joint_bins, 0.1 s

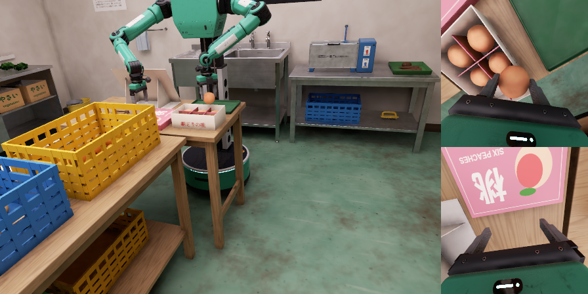R joints 62 30 -90 77 -111 72 139, 632 -181 911, 0 -1 -100, 100 1 0, 110. L joints 81 40 -118 97 78 -57 -72, 548 228 941, 0 -1 -100, -72 69 0, 65. Torso joints 849. Base. Camera 2125 919 1435, -84 -34 -43, -35 94 -7

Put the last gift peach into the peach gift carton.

128 128 128 128 128 128 128 255 127 126 132 114 136 127 114 141 128 128 128 128
